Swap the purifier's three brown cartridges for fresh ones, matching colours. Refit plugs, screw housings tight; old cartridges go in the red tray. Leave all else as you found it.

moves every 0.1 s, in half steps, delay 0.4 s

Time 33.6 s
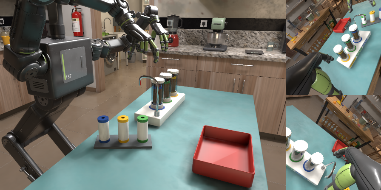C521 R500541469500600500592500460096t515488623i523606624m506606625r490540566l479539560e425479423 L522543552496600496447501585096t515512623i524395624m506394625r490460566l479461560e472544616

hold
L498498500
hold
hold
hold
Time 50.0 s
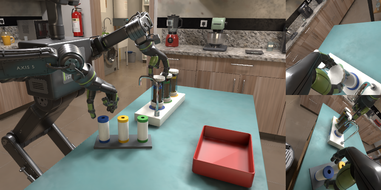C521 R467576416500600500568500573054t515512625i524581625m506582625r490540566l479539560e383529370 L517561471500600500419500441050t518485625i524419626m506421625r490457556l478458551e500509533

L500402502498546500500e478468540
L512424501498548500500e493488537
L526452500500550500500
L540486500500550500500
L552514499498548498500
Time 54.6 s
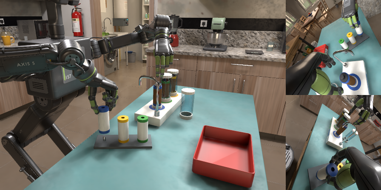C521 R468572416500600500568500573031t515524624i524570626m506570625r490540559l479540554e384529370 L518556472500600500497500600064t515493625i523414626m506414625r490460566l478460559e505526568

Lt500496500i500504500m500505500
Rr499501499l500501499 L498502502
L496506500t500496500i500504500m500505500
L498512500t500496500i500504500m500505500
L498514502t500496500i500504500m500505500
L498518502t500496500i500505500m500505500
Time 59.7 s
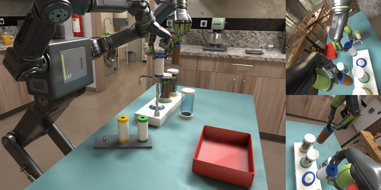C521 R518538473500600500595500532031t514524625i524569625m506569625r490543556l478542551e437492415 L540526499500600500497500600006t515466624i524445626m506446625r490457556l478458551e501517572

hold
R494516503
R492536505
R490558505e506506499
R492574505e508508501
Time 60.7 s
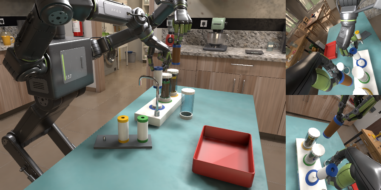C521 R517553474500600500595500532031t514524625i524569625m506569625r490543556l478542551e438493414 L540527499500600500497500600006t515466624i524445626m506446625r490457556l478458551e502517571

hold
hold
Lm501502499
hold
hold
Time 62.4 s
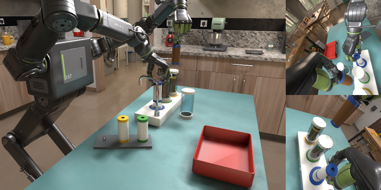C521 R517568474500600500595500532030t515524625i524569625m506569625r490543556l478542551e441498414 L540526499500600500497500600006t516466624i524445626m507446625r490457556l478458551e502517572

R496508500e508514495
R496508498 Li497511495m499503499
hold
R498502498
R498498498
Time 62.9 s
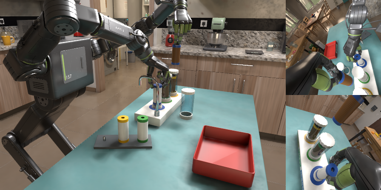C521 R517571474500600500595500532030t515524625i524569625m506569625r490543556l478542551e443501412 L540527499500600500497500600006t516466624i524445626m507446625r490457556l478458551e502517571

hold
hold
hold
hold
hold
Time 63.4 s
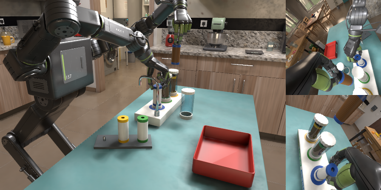C521 R517572473500600500595500532030t515524624i524569625m506569625r490543556l478542551e443502412 L540526499500600500497500600006t515466624i524445626m506446625r490457556l478458551e502517572

Rt501507499i499496499m500497499
R496496500t500501500i500499500m500499500
Rt500498500i500502500m500502500
R498494500t500496500i500504500m500504500 Lm500502500
R498480498t500491500i500510500m500510500r500499502l500499501
R498462498t500486500i500515500m500515500r500498504l500499502
R500440496508504497500t500489500i500511500m500511500r500497505l501498505
R504426496518508494500r500499506l501499503
R507426491529514491500l501498505e475494472 L498498496494500499500
R509434491539520490500r500500504e473498468 L499500492486500499500
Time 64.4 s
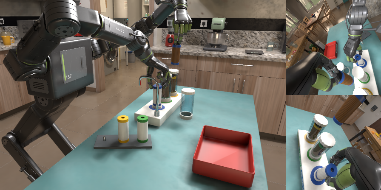C521 R517570474500600500595500532041t515519625i524574625m506574625r490543556l478542551e443501412 L540527499500600500497500600006t515466624i524445626m506446625r490457556l478458551e502517571

R511438493543520490500r500500502l500499504e475502468 L501502490476500500500
R513440493541520490500r500500502l500500502 L501502488466500499500
R517446492541522490500 L501504488462500498500
R521454492543520490500 L501506488462500498500
R529462491543520490500 L503506486460498498500
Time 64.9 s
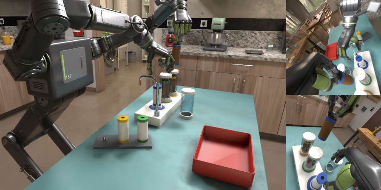C521 R519552473507598521597489520062t515508625i524585625m506585625r490540564l479539557e437499405 L540527498500600495497505600006t515466624i524445626m506446625r490457556l478458551e502519573

R537470490541522488500 L502506482460498500500
R539476490539520488500e503494510 L502506484462500500500
R535482493535516491500e511506505 L501506486464500497500
R528488495527514493500e518524494 L499502490472500499500
R520492496520510496500e517530490 L499500492482500500500
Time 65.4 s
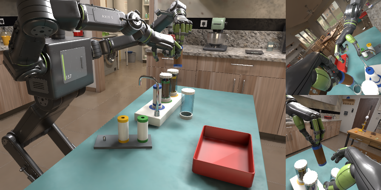C521 R526538473522581555597477494062t515508625i524585625m506585625r490540566l478539559e432501399 L542528493501592461497539592006t515466624i524445626m506446626r490457556l478458551e501531583

R510494495510506497500e511520493
hold
hold
hold
hold
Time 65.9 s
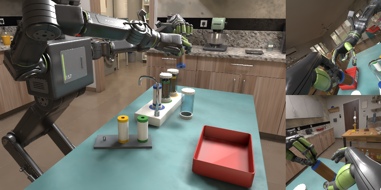C521 R536533472537560571593475474062t515508625i524585625m506585625r490540566l478539559e434504399 L543530489502577436497564577006t515466624i524445626m506446626r490457556l478458551e499542588

hold
R501504506502500502500t500504500i500494500m500495500 Lt503485495i497512495m500503498
R505510514 Lm500504498
R510516523504502502500m500495500 Lt503484495
R515520529504504502500t500503500i500495500m500495500 Li497513495
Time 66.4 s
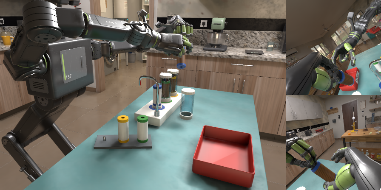C521 R537533472538559571593474472062t515508625i524585625m506585625r490540566l478539559e435505399 L543530489502577436497564577006t515466624i524445626m506446626r490457556l478458551e499542588

R515520529504502502500t500504500i500495500m500495500
R510518525i500495500m500495500 L496498498
R508512515t500504500i500495500m500495500
R503506510t500505500i500495500m500495500
Ri500495500m500495500
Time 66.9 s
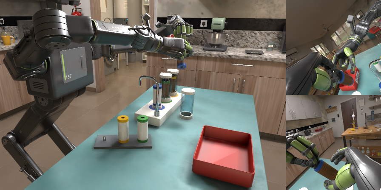C521 R540537477538558572593477470051t515512625i524577625m506578625r490540566l478539559e440509400 L543530489502577436497564577006t515466624i524445626m506446625r490457556l478458551e499542588

Rt500505500i500495500m500495500
R498498500t500505500i500495500m500495500
Rt500506500i499500500m500495500
Rt500504499i499499499m500499499
R496498498t501510498i499496499m500497498r500500498l501500499
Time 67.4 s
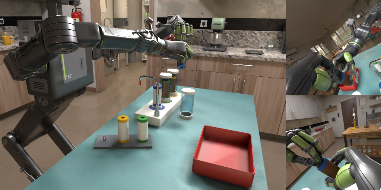C521 R542540481537558573593477470036t515519625i524570625m506570625r490540566l478539559e444513402 L543530489502577436497564577006t515466624i523445626m506446625r490457556l478458551e499542588

Rt501515496i499492498m500493497r500500497l501500497
Rt501516496i499491498m500492497
Rm500491497r500500497l501500497 L496492502
Rr500500497 L497488506
Rl501501498 L497484510
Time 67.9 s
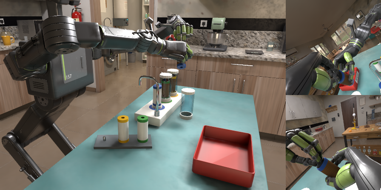C521 R542540481537558573593477470032t515522624i523568625m506568625r490540565l479539559e444513403 L543530489502577436497564577006t516466624i523445626m506446625r490457556l478458551e499542588

Rr500500497l500500498 L497480512
L498474516
Rt499515497m499493498r500501497l500500498 L496472517
L497480510
L497488506
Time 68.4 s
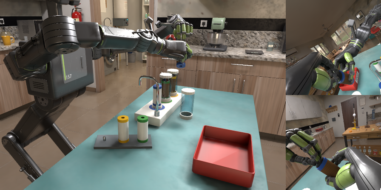C521 R542540481537557573593477470030t517522624i523568625m506567625r490540561l479540555e444513403 L543529490502577436497564577006t516466624i523445626m506446625r490457556l478458551e499541589

Rr500501498l500501499
Lt502485495m500503499
hold
Rr499501499l500501499
hold
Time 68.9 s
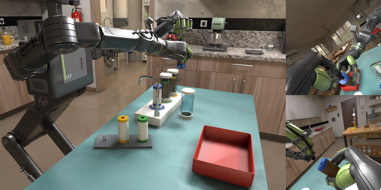C521 R542540481537558573593477470030t515522624i523567625m506568625r490541558l479540552e444513403 L543524494502577436497564577006t516466624i523445626m506446625r490457556l478458551e498540589

hold
hold
R494496501
hold
R496496498
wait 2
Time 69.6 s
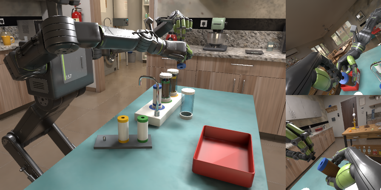C521 R542540481537558573593477470030t515522624i523567625m506568625r490542556l478541551e444513403 L543524494502577436497564577006t515466624i523445626m506446625r490457556l478458551e498540589

R487494485
R475490468e474486480 L496498498
R459486448498500502500 L487504489506500499500e498490500
R443486433492498503500 L476512480516500500500
R432490424482496506500 L465524469526500500500
R430496422473496511500e423444477 L456536456534500501500
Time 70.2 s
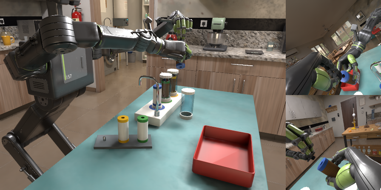C521 R541539479537558573593477470030t515522624i523567625m506568625r490542556l478541551e443513401 L543524494502577436497564577006t515466624i523445626m506446625r490457556l478458551e498540589

R430502424467494513500e433470472 L449544451540500502500
R431508428465492515500 L445548447544500502500
R429508428465492515500 L445554447544500502500
R429506428467492515500 L449554451542500500500
R427504427467492515500e441512470 L454554456538502500500
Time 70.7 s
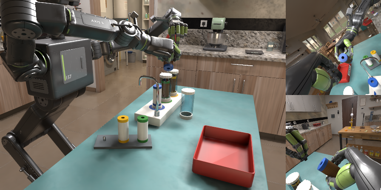C521 R525538460533570564594479475030t515522624i523567625m506568625r490542556l478541551e425501393 L535531486501589454497546589006t515466624i523445626m506446625r490457556l478458551e499535587

R429504426469492513500e441508475 L460550464530500501500
R431502426471494513500 L471538475520500500500
R431502426473494513500 L481526486514500501500
R431500426475494510500 L489514495
R430502424475496510500e440522482
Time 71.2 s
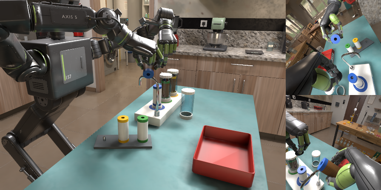C521 R505541439519590540598485487030t515522624i523567625m506568625r490542556l478541551e408503384 L521547475500600491497509600006t515466624i523445626m506446625r490457556l478458551e504526573

R430500424475496510500e442522485
R433500426477496510500e447526487
R437500430479496510500e451528489
R442500435481496508500e461534488
R455500450484496506500e473534489
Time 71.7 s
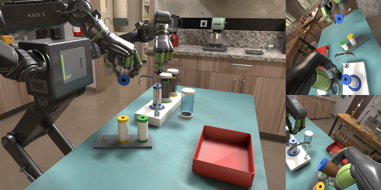C521 R486543417508598518600493495030t515522624i523567625m506568625r490542556l478541551e391508377 L518552472500600500497500600006t515466624i523445626m506446625r490457556l478458551e505524567

R471500469488498505500e485522493
R485498487
R496496498
hold
hold
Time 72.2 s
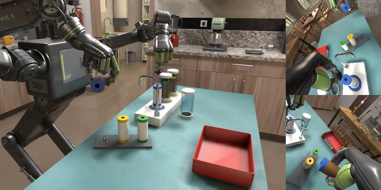C521 R471543399501600502600499499030t515522624i523567625m506568625r490542556l478541551e378517374 L518552472500600500497500600006t515466624i523445626m506446625r490457556l478458551e505524568

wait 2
R500498504
L500498504
R500496504
L498498504
hold
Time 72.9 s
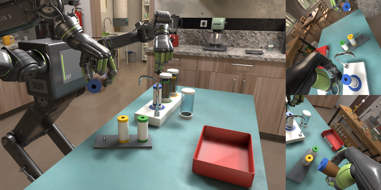C521 R470543398500600501600500499030t515522624i523567625m506568625r490542556l478541551e377518373 L518552472500600500497500600006t515466624i523445626m506446625r490457556l478458551e505524568

R498498502
L498504502
L498516502
L496530502
L496540502t501486495m500504498
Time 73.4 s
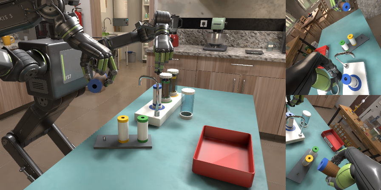C521 R470543398500600500600500499030t515522624i523567625m506568625r490542556l478541551e377518373 L518552472500600500497500600006t515466624i523445626m506446625r490457556l478458551e505525568

L496540502
L498530502
L498518502
hold
hold
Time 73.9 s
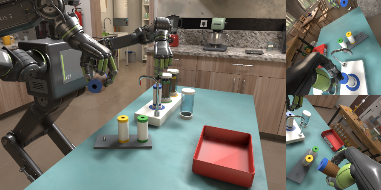C521 R470543398500600501600500499030t515522624i523567625m506568625r490542556l478541551e377518373 L518560472500600500497500600006t515466624i523445626m506446625r490457556l478458551e505528569

hold
L500498502
L500500502
L500502500
L498506502
L498508502e498496502
L498508502
